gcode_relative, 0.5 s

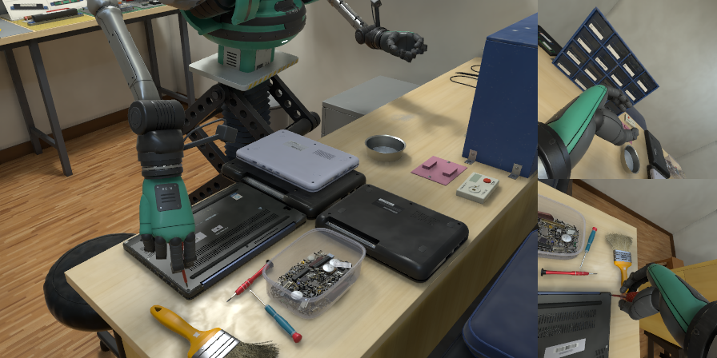R 319 -677 92, -21 8 -98, 74 -64 -21, 10, tips 16 32 124, 24 58 125, 6 56 125, -10 44 56, -22 42 50. L 363 211 207, 36 -93 -2, -93 -36 -3, 42, tips 15 -18 124, 23 -75 126, 6 -75 125, -10 -40 66, -21 -39 60. Base. Camera 765 -1092 584, -47 72 -51, 84 54 -2

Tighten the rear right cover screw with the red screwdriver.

T1 G91 G1 X0.5 Y1.3 Z-6.9 A0.0 B0.0 C0.0 S0.6
T2 G91 G1 X0.0 Y0.0 Z0.0 A0.0 B0.0 C0.0 S42.0
